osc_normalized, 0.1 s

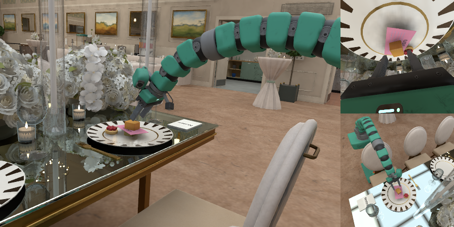R 880 46 87, 57 5 -82, -9 100 0, 53. Camera 241 805 334, 53 -82 -23, -83 -56 7

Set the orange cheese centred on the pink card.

[-0.107, -0.008, 0.091, -0.006, 0.040, -0.006, 0.04]
